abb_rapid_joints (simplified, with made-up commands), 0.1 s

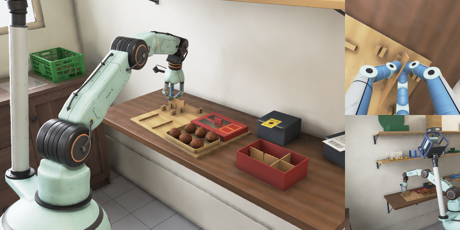R joints -20 45 49 8 70 21, 605 277 59, 2 22 -98, 100 -7 0, 0, tips 0 -10 146, 5 4 146, -6 4 145. Torso joints 138. Base. Camera -412 -925 675, 59 70 -41, 75 -66 -5
MoveAbsJ [-20.4,45.2,49.3,7.9,69.5,21.5], v10, fine, tool0;
g_MoveTo 0.3;
Set_thumb [0.0,-10.4,145.9];
Set_index [5.4,3.7,145.8];
Set_middle [-6.3,4.0,145.2];
Set_torso [138.1];
Set_base [0.0,0.0,0.0];

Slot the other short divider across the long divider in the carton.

MoveAbsJ [-20.5,44.4,46.8,7.7,72.9,22.1], v150, fine, tool0;
g_MoveTo 0.2;
Set_thumb [0.0,-0.4,140.9];
Set_index [-6.1,-3.9,138.3];
Set_middle [5.1,-3.4,137.9];
